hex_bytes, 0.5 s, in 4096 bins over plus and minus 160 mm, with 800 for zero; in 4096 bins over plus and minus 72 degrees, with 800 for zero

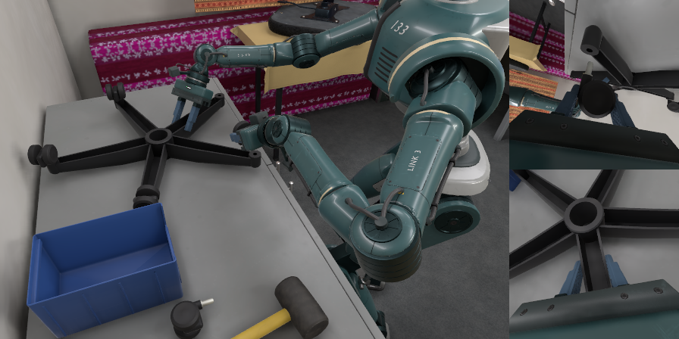R -213 609 896, -34 78 -52, -83 1 55, 40. L -23 527 738, -46 52 72, -83 2 -55, 52. Base. Camera 1436, 0 66 75, 100 0 0

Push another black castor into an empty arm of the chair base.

7D8800832800800800B8A84F7BD8378008008009C4800800800
